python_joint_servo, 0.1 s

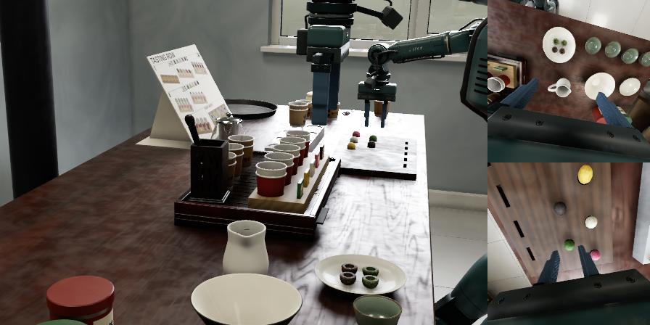R joints 87 89 -99 77 -87 78 -103, 358 -621 74, 0 0 -100, 100 0 0, 36. L joints -18 114 32 106 115 -95 27, 381 387 301, 0 0 -100, 0 100 0, 110. Torso joints 337. Base. Camera 264 1299 476, 24 -93 -27, -97 -26 2
right.servo_j([1.511, 1.549, -1.736, 1.337, -1.518, 1.353, -1.791])
right.gripper.move(0.036)
left.servo_j([-0.310, 1.989, 0.555, 1.850, 2.013, -1.655, 0.478])
left.gripper.move(0.110)
torso.move(0.337)
base.move(0.000, 0.000, 0.000)

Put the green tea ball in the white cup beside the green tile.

right.servo_j([1.490, 1.542, -1.749, 1.330, -1.514, 1.319, -1.793])
